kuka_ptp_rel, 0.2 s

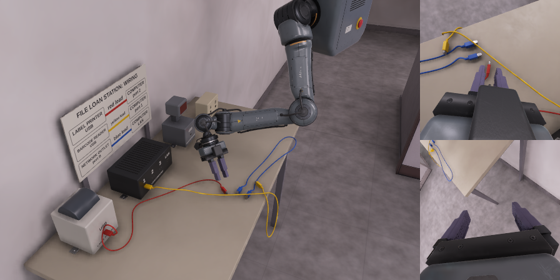R joints 33 92 -60 132 -48 17 -121, 269 -266 1007, -5 62 -78, 92 -27 -27, 94. L joints -34 17 38 101 13 -108 115, 41 617 848, -59 18 -79, 29 96 0, 24. Torso joints 510. Base. Camera -593 1371 1708, 55 -60 -58, -74 -67 0

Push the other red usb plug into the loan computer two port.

R: PTP_REL {A1 -0.01, A2 0.07, A3 -0.02, A4 0.02, A5 0.02, A6 0.03, A7 -0.02}
L: PTP_REL {A1 -0.18, A2 -0.03, A3 -0.69, A4 -1.22, A5 0.28, A6 1.29, A7 0.66}
